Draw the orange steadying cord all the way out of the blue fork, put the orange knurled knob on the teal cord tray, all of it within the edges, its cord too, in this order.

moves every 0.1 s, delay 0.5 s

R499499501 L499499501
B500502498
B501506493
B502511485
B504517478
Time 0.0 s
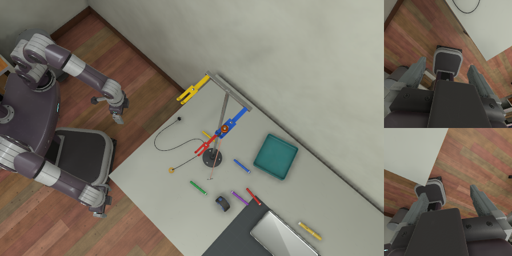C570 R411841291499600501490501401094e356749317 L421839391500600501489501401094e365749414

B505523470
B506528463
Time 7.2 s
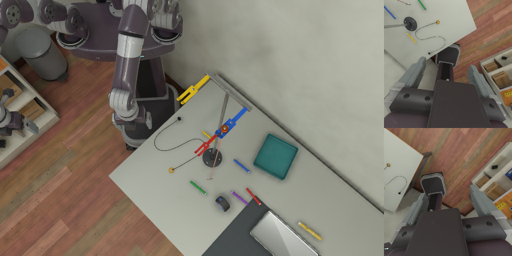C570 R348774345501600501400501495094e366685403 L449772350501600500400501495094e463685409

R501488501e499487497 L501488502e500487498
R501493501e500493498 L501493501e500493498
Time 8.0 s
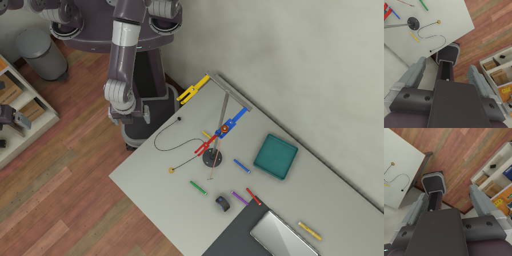C570 R349761344501600501400501495094e366670402 L449760350501600500400501495094e463670409

L501491503496500502460
L502485505492501502460
L503477507487501503489
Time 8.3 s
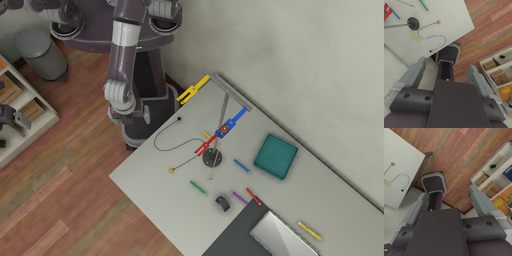C570 R349761344501600501400501495094e366669402 L449759350501600500400501495094e463669409

L504470510484501504500
L505466511483501504500
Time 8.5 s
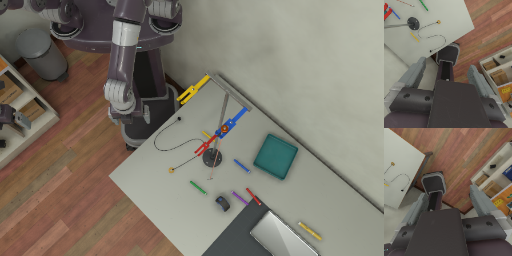C570 R349761345501600501400501495094e366669403 L449759350500600500400500495094e463669409

L506464510482501504500
L507463509482501504500
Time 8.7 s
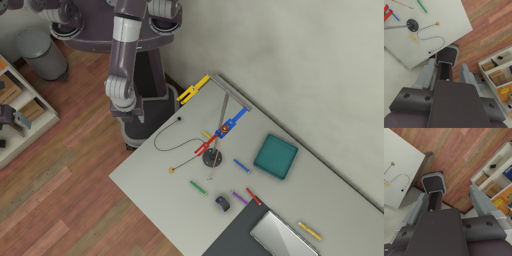C570 R349761344501600501400501495094e366669403 L449757350499600496400499495045e464668411

L508462509482502504500
L510460509482501503500
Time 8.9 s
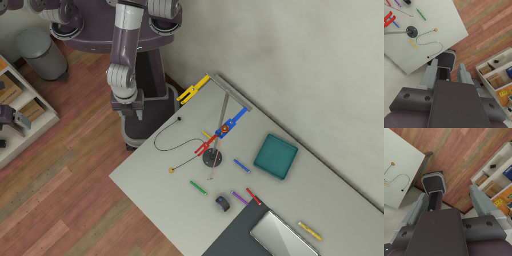C570 R349761344501600501400501495094e366669403 L449752352496599485400496497044e466664418

Re500501500 L513457509482501503500e510492546
L516453509481501502500e508495547
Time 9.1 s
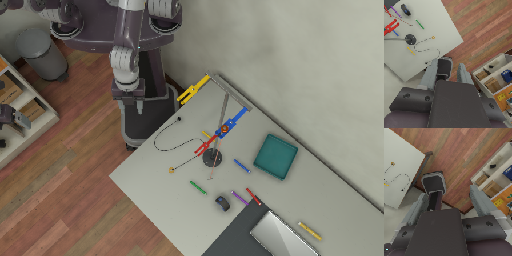C570 R349761345501600501400501495094e366669403 L450745354493596472400492499044e468660428

L520452508482500501500e505500544
L525451506484499501500
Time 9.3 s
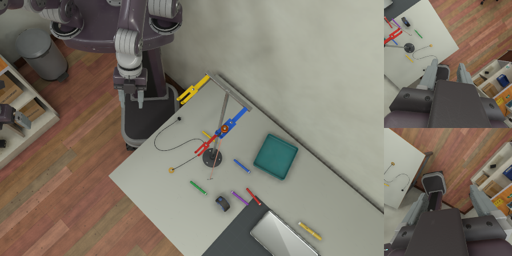C570 R349761345501600501400501495094e366670402 L451739356491592462401490500044e471657438

L532452501487498500500
L538456496489497498500
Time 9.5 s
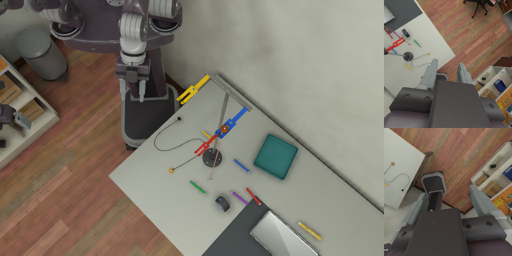C570 R349761345501600501400501495094e366670402 L454728358487584447401487503044e473655449

L543463490493497497500
L547470485497497496500
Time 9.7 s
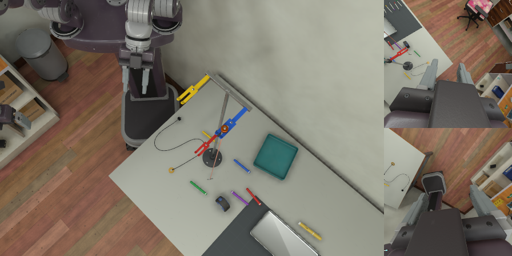C570 R349761345501600501400501495094e366670402 L458718360485575435401486506044e475654459

L551479481499497496500
L552487479499497496500
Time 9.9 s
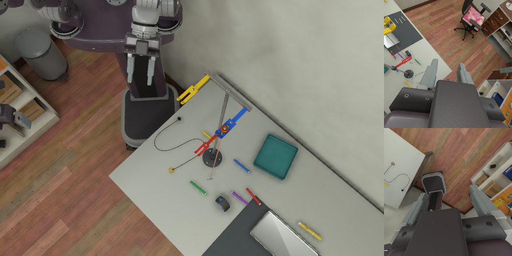C570 R349761345501600501400501495094e366670402 L463707361485566427401486507044e475655468

L552493476499498496500
L552498475500498496500
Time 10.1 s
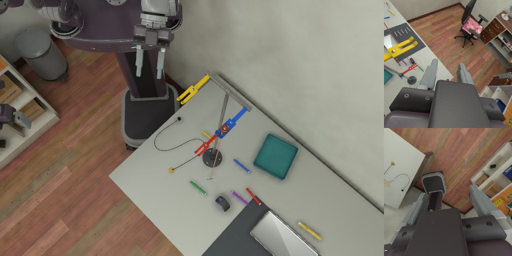C570 R349761345501600501400501495094e366670402 L471698360488561422401488506044e473655472

L551504474500499497500
L549507474499501497500
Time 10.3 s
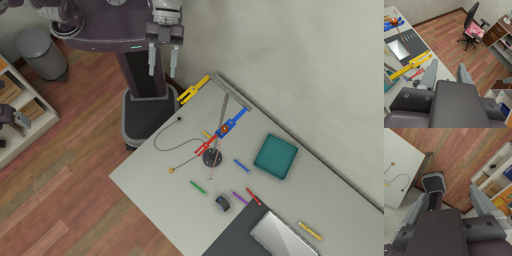C570 R349761345501600501400501495094e366670402 L481692356491560421401491505044e471654469

L544509476499501497500
L537510480500501498500
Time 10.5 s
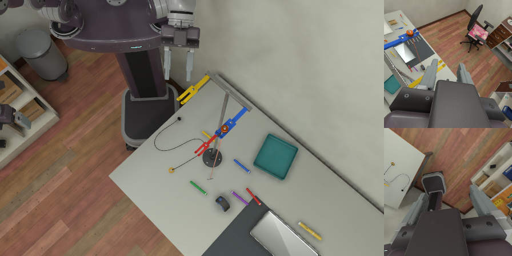C570 R349761345501600501400501495094e366670402 L492690351493560420400494503044e471653463

L526508486
L515505491499501499500
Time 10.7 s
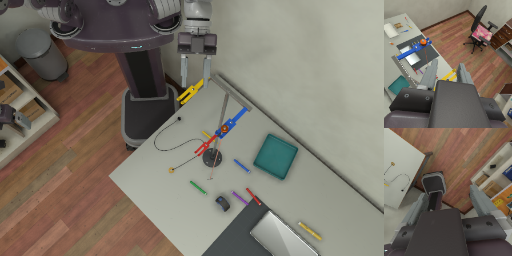C570 R349761345501600501400501495094e366670402 L503690345495560420400496503044e474653454

L507502497
hold
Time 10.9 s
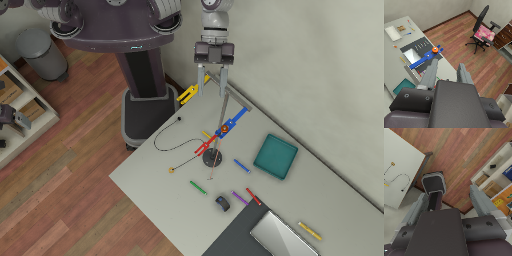C570 R349761345501600501400501495094e366670402 L511691341495560420400498504044e479653446

hold
hold
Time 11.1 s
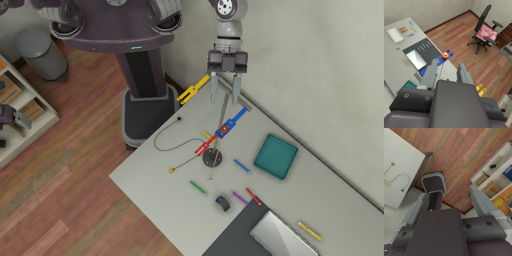C570 R349761344501600501400501495094e366670402 L519693336495561421400499505044e484654439

hold
hold
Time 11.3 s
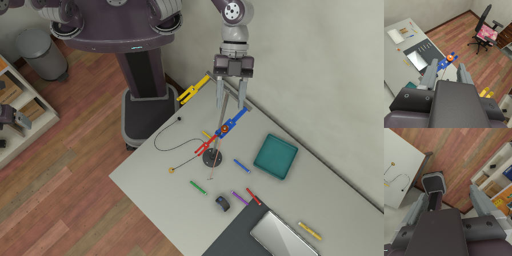C570 R349761344501600501400501495094e366669403 L523694334495560420400500506044e486655436

L498503496502499500500
L496506492505499500500
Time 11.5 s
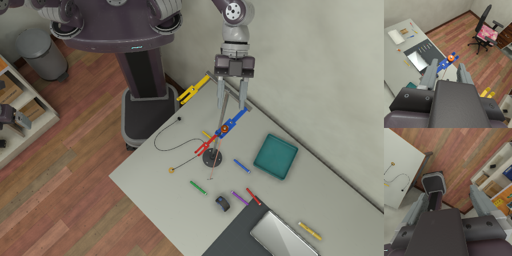C570 R349761345501600501400501495094e366669403 L523694334495560420400500506044e487656436

L495510486507500500500
L494513482508500499500
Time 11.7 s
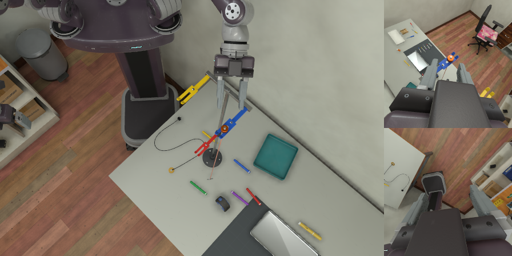C570 R349761345501600501400501495094e366669402 L523694334495560420400500506044e487656436

L495514482507500499500
L497513485505500500500
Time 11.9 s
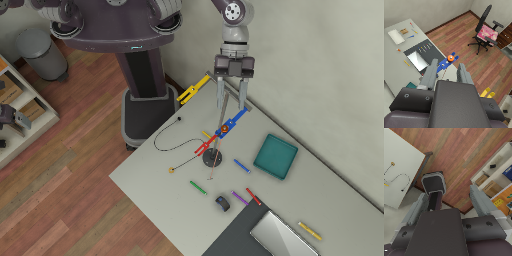C570 R349761345501600501400501495094e366670402 L523694333495560420400500506044e487656436

L498509489
L499506493
